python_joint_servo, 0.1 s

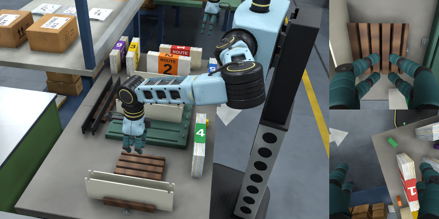R joints 80 99 -71 137 98 -95 -51, 312 -344 182, 0 0 -100, 0 100 0, 112, tips 19 -66 131, 19 66 131, -19 66 131, -19 -66 131. L joints 54 119 -72 121 -83 70 -71, 277 495 107, 0 0 -100, 26 -97 0, 14, tips 18 15 131, 19 -15 131, -19 -14 131, -19 15 131. Torso joints 735. Base. Camera -83 1088 811, 32 -71 -62, -91 -42 2
right.servo_j([1.404, 1.719, -1.244, 2.385, 1.706, -1.665, -0.895])
right.gripper.move(0.112)
right.move_thumb(0.019, -0.066, 0.131)
right.move_index(0.019, 0.066, 0.131)
right.move_middle(-0.019, 0.066, 0.131)
right.move_ring(-0.019, -0.066, 0.131)
left.servo_j([0.942, 2.070, -1.250, 2.120, -1.441, 1.214, -1.238])
left.gripper.move(0.014)
left.move_thumb(0.018, 0.015, 0.131)
left.move_index(0.019, -0.015, 0.131)
left.move_middle(-0.019, -0.014, 0.131)
left.move_ring(-0.019, 0.015, 0.131)
torso.move(0.735)
base.move(0.000, 0.000, 0.000)

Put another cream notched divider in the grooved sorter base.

right.servo_j([1.403, 1.719, -1.245, 2.386, 1.704, -1.664, -0.894])
left.servo_j([0.959, 2.117, -1.323, 1.943, -1.382, 1.196, -1.480])
left.move_index(0.019, -0.015, 0.132)
left.move_middle(-0.019, -0.015, 0.131)
